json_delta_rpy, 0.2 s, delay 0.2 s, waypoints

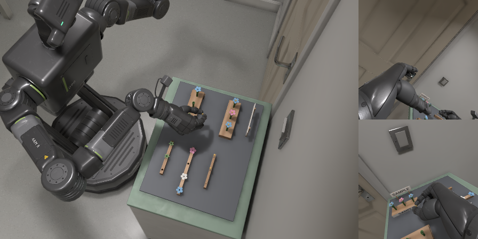R 548 81 132, 29 71 -64, 92 -38 -1, 0, tips 15 37 124, 16 55 125, 6 44 71, -10 41 63, -21 40 57. L 285 396 291, 69 -72 -9, -72 -67 -21, 96, tips 15 12 123, 21 -106 124, 4 -106 125, -13 -107 122, -28 -104 102. Base. Camera 745 -391 1240, -21 35 -92, 85 53 1

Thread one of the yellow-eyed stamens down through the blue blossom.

{"right": {"position": {"x": -28.3, "y": 41.3, "z": 4.0}, "rotation": {"roll": 0.4, "pitch": 0.0, "yaw": 0.5}, "thumb": {"thumb_x": 0.0, "thumb_y": 0.9, "thumb_z": -0.3}, "index": {"index_x": -0.1, "index_y": -1.3, "index_z": -0.5}, "middle": {"middle_x": 0.2, "middle_y": -0.1, "middle_z": 1.2}, "ring": {"ring_x": 0.0, "ring_y": 0.2, "ring_z": -0.3}, "little": {"little_x": 0.3, "little_y": 0.0, "little_z": 0.0}}, "left": {"position": {"x": -0.3, "y": -0.6, "z": 0.4}, "rotation": {"roll": 0.1, "pitch": 0.0, "yaw": 0.0}}, "base": {"forward": 0.1, "left": -0.8, "turn_left": 0.0}}
